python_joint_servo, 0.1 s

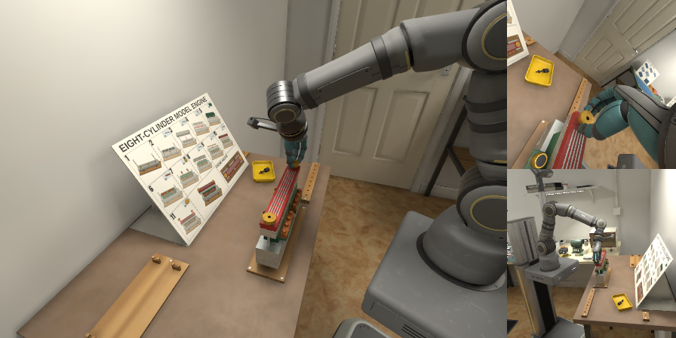R joints -2 15 20 105 -41 76 122, 448 30 172, 1 2 -100, 10 -99 -2, 21, tips 11 22 104, 20 55 105, 5 56 105. Torso joints 536. Base. Camera 151 532 521, 55 -63 -54, -76 -65 -1
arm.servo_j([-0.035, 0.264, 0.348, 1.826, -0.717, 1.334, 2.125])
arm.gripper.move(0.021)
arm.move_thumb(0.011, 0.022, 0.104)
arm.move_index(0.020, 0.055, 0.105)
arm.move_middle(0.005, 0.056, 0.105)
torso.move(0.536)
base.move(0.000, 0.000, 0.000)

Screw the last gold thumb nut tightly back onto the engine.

arm.servo_j([-0.080, 0.525, 0.253, 1.455, -0.477, 1.732, 2.606])
arm.gripper.move(0.006)
arm.move_thumb(0.014, 0.038, 0.100)
arm.move_index(0.019, 0.048, 0.103)
arm.move_middle(0.005, 0.049, 0.103)
